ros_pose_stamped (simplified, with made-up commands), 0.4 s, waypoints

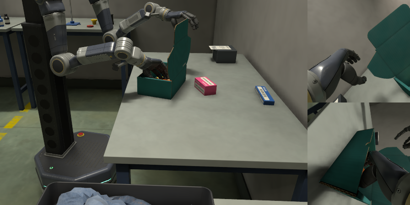R 554 -179 834, 61 -7 -79, 12 99 0, 63, tips 14 7 124, 21 85 126, 4 85 126, -13 85 121, -28 94 108. L 633 48 1017, 62 -25 -75, -68 31 -66, 61, tips 15 -9 124, 21 -85 125, 4 -85 126, -12 -85 122, -27 -83 111. Base. Camera 793 -1307 1299, -21 88 -44, 97 24 1
right_pose: {position: {x: 0.5535, y: -0.1790, z: 0.8344}, orientation: {x: 0.057, y: 0.943, z: -0.018, w: 0.326}}
right_gripper: {position: 0.0635}
right_thumb: {thumb_x: 0.0145, thumb_y: 0.0066, thumb_z: 0.1245}
right_index: {index_x: 0.0206, index_y: 0.0852, index_z: 0.1256}
right_middle: {middle_x: 0.0043, middle_y: 0.0850, middle_z: 0.1255}
right_ring: {ring_x: -0.0127, ring_y: 0.0854, ring_z: 0.1214}
right_little: {little_x: -0.0276, little_y: 0.0936, little_z: 0.1076}
left_pose: {position: {x: 0.6330, y: 0.0484, z: 1.0168}, orientation: {x: -0.512, y: 0.782, z: -0.291, w: 0.204}}
left_gripper: {position: 0.0605}
left_thumb: {thumb_x: 0.0151, thumb_y: -0.0092, thumb_z: 0.1242}
left_index: {index_x: 0.0208, index_y: -0.0847, index_z: 0.1255}
left_middle: {middle_x: 0.0043, middle_y: -0.0848, middle_z: 0.1257}
left_ring: {ring_x: -0.0124, ring_y: -0.0853, ring_z: 0.1217}
left_little: {little_x: -0.0270, little_y: -0.0831, little_z: 0.1108}
base: {forward: 0.0000, left: 0.0000, turn_left: 0.000}

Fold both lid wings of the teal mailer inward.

right_pose: {position: {x: 0.5535, y: -0.1791, z: 0.8344}, orientation: {x: 0.057, y: 0.943, z: -0.018, w: 0.326}}
right_gripper: {position: 0.0624}
right_thumb: {thumb_x: 0.0144, thumb_y: 0.0083, thumb_z: 0.1245}
right_index: {index_x: 0.0205, index_y: 0.0859, index_z: 0.1256}
right_middle: {middle_x: 0.0043, middle_y: 0.0854, middle_z: 0.1256}
right_ring: {ring_x: -0.0127, ring_y: 0.0858, ring_z: 0.1214}
right_little: {little_x: -0.0277, little_y: 0.0892, little_z: 0.1091}
left_pose: {position: {x: 0.6859, y: 0.0564, z: 1.0000}, orientation: {x: -0.617, y: 0.700, z: -0.319, w: 0.166}}
left_gripper: {position: 0.0604}
left_thumb: {thumb_x: 0.0153, thumb_y: -0.0087, thumb_z: 0.1242}
left_index: {index_x: 0.0209, index_y: -0.0846, index_z: 0.1255}
left_middle: {middle_x: 0.0042, middle_y: -0.0846, middle_z: 0.1257}
left_ring: {ring_x: -0.0124, ring_y: -0.0855, ring_z: 0.1217}
left_little: {little_x: -0.0279, little_y: -0.0866, little_z: 0.1094}
base: {forward: -0.0001, left: 0.0001, turn_left: 0.000}
